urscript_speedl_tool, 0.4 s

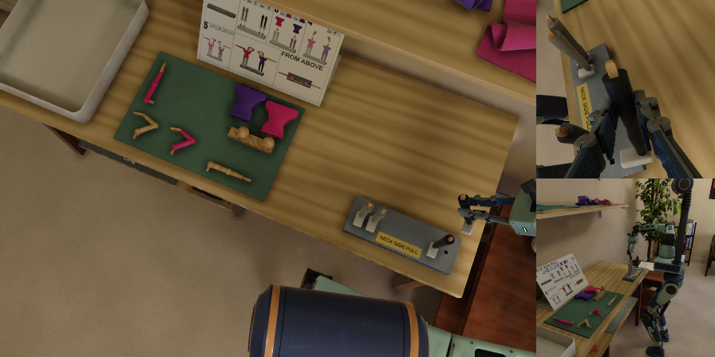R 518 1294 284, -65 72 24, 48 14 87, 22. Base. Camera 1481, 0 96 27, 100 0 0

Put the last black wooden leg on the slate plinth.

speedl(in_tool([-0.074, -0.146, -0.060, 0.06, 0.89, -0.41]), a=5)
rq_move(255)
set_base([0.000, 0.000, 0.000])
